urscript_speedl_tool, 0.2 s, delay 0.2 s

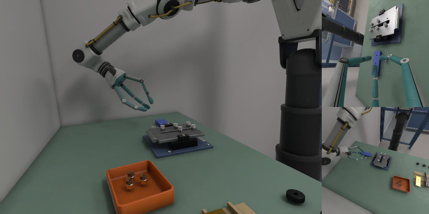R -61 133 753, 72 67 -19, -65 74 17, 28, tips 0 -20 200, 18 10 199, -17 10 199. Base. Camera 1111, -1 19 98, 100 6 0

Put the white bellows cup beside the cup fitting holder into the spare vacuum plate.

speedl(in_tool([-0.002, 0.001, -0.001, 0.00, 0.00, 0.00]), a=5)
rq_move(215)
set_thumb([0.000, 0.000, 0.000])
set_index([0.000, 0.000, 0.000])
set_middle([0.000, 0.000, 0.000])
set_base([0.000, 0.000, 0.00])
